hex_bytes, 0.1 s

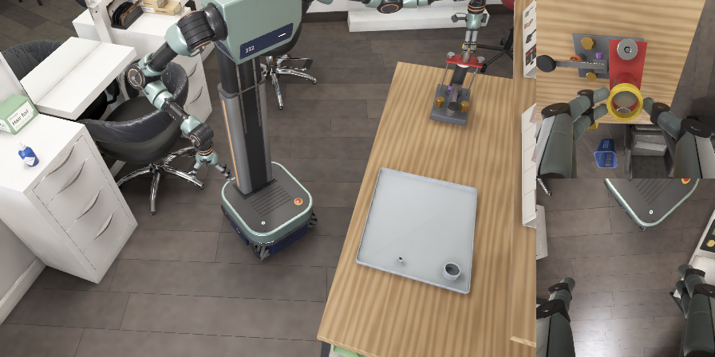R -316 1312 1127, 0 100 0, 100 0 -9, 126, tips 0 -75 146, 12 74 147, -12 74 147. L 755 1009 1509, 12 99 -4, 36 -1 93, 41, tips 0 29 145, 12 -28 146, -12 -29 146. Base. Camera 2129, -5 77 64, 100 6 0

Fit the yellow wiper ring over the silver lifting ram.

800800800800800800000800800800800800800800800800811802864800800800B0B800800800800800800800800800800800800
